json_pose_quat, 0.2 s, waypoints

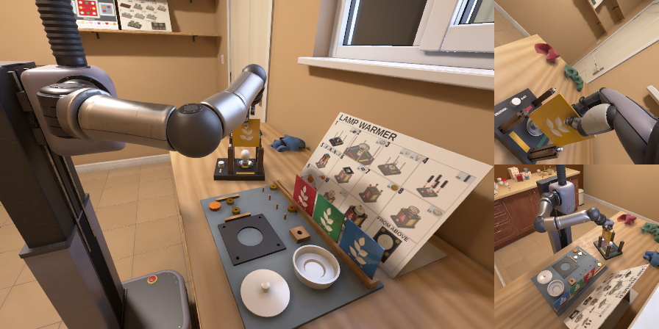R 504 -9 224, 5 14 -99, 31 94 15, 0, tips 13 34 104, 20 43 105, 5 43 105, -8 36 47. Base. Camera 232 -715 458, 33 82 -47, 93 -36 2
{"arm": {"position": [0.504, -0.009, 0.224], "rotation": [0.016, 0.156, 0.985, 0.074], "gripper": 0.000, "thumb": [0.013, 0.034, 0.104], "index": [0.020, 0.043, 0.105], "middle": [0.005, 0.043, 0.105], "ring": [-0.008, 0.036, 0.047]}, "base": [0.000, 0.000, 0.000]}

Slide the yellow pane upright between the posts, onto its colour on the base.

{"arm": {"position": [0.504, -0.012, 0.221], "rotation": [0.016, 0.161, 0.984, 0.075], "thumb": [0.017, 0.064, 0.086], "index": [0.016, 0.028, 0.096], "middle": [0.003, 0.026, 0.093]}}
